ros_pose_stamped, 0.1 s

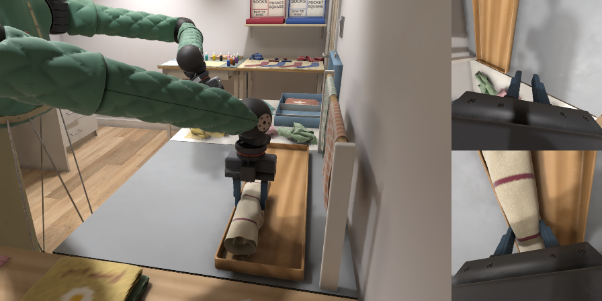R 842 -318 57, 0 0 -100, 99 -11 0, 48. L 711 93 141, 42 -5 -90, -90 10 -43, 23. Base. Camera 875 -1063 494, -11 92 -38, 99 12 -1
right_pose: {position: {x: 0.8421, y: -0.3176, z: 0.0568}, orientation: {x: -0.747, y: -0.665, z: -0.003, w: 0.000}}
right_gripper: {position: 0.0483}
left_pose: {position: {x: 0.7110, y: 0.0930, z: 0.1411}, orientation: {x: -0.652, y: 0.726, z: -0.166, w: 0.143}}
left_gripper: {position: 0.0226}
base: {forward: 0.0000, left: 0.0000, turn_left: 0.000}

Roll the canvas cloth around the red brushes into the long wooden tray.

right_pose: {position: {x: 0.8529, y: -0.3191, z: 0.0503}, orientation: {x: -0.746, y: -0.665, z: -0.002, w: 0.000}}
right_gripper: {position: 0.0454}
left_pose: {position: {x: 0.7111, y: 0.0928, z: 0.1412}, orientation: {x: -0.652, y: 0.726, z: -0.166, w: 0.143}}
